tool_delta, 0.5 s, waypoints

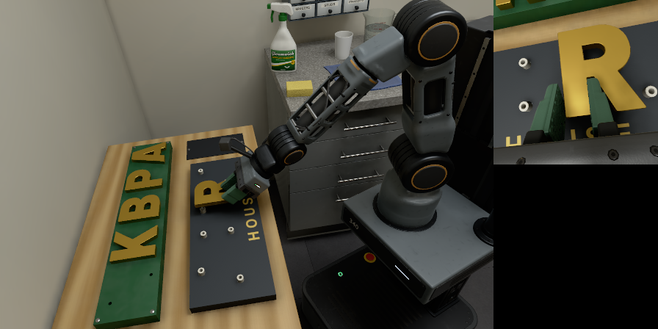R -95 593 586, -76 64 -9, -12 -1 99, 27. Base. Camera 1523, -6 65 75, 100 9 0

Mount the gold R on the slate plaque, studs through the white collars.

R492500507500500500474 B500500500
